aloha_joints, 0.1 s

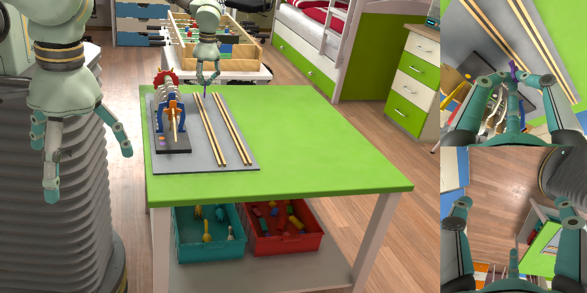R joints -2 128 -9 117 -79 77 85, 335 -455 318, 0 0 -100, 0 100 0, 142, tips 0 -82 147, 71 41 147, -71 41 147. L joints 94 58 -108 94 -116 90 13, 496 381 133, 0 1 -100, 100 7 0, 0, tips 0 11 145, 5 -5 144, -5 -5 144. Torso joints 290. Base. Camera 538 -944 650, 2 86 -51, 100 2 9
[1.647, 1.016, -1.892, 1.646, -2.017, 1.564, 0.230, 0.00, 0.000, 0.011, 0.145, 0.005, -0.005, 0.144, -0.005, -0.005, 0.144, -0.028, 2.239, -0.161, 2.037, -1.387, 1.347, 1.485, 1.00, 0.000, -0.082, 0.147, 0.071, 0.041, 0.147, -0.071, 0.041, 0.147, 0.290, 0.000, 0.000, 0.000]

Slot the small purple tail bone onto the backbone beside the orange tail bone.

[1.710, 0.996, -1.899, 1.746, -2.018, 1.612, 0.121, 0.26, 0.000, -0.018, 0.125, -0.027, 0.015, 0.112, 0.027, 0.016, 0.112, -0.028, 2.239, -0.161, 2.037, -1.387, 1.346, 1.485, 1.00, 0.000, -0.082, 0.147, 0.071, 0.041, 0.147, -0.071, 0.041, 0.147, 0.290, 0.000, 0.000, 0.000]
